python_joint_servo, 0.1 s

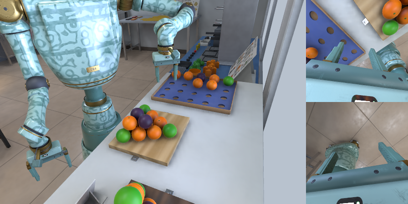R joints 5 -1 8 85 32 -105 25, 360 -282 767, 0 0 -100, 0 -100 0, 110. L joints 55 63 -70 125 102 -106 73, 342 274 1005, 0 0 -100, -35 -94 0, 68. Torso joints 450. Base. Camera 1024 -159 1385, -75 39 -53, 49 87 -6
right.servo_j([0.081, -0.012, 0.145, 1.487, 0.564, -1.837, 0.436])
right.gripper.move(0.110)
left.servo_j([0.954, 1.102, -1.223, 2.187, 1.780, -1.854, 1.269])
left.gripper.move(0.068)
torso.move(0.450)
base.move(0.000, 0.000, 0.000)

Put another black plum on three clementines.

left.servo_j([0.875, 1.279, -1.183, 2.205, 1.741, -1.722, 1.079])
base.move(0.000, 0.000, -0.001)
